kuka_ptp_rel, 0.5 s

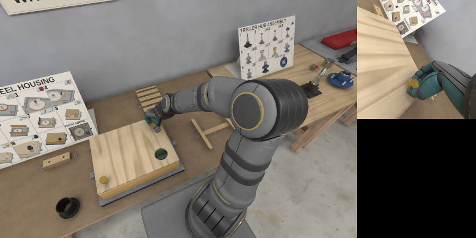R joints 71 17 71 130 8 11 -38, 448 40 904, 0 0 -100, 90 44 -1, 21, tips 14 23 104, 18 58 105, 3 56 105. Torso joints 517. Base. Camera 9 128 1484, 57 -26 -78, -41 -91 0

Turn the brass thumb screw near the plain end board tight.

PTP_REL {A1 -10.58, A2 28.47, A3 -0.90, A4 -25.02, A5 -17.97, A6 41.17, A7 -36.72}
GRIP(30.7)
SET_thumb({thumb_x -1.0, thumb_y -4.7, thumb_z 0.0})
SET_index({index_x -0.1, index_y 4.0, index_z -0.1})
SET_middle({middle_x 1.1, middle_y 4.5, middle_z 0.3})
